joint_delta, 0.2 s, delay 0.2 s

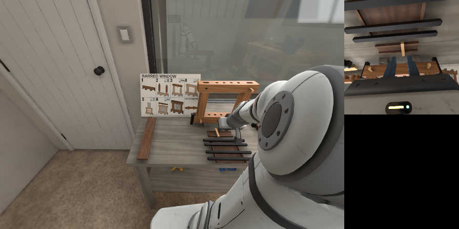R joints 31 -6 133 25 28 -44, 438 -177 852, 48 -7 -87, 11 99 -1, 26. Torso joints 268. Base. Camera 9 142 1312, 78 -8 -62, -10 -100 0

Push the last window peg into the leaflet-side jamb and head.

R496526511531468470500 B500500500
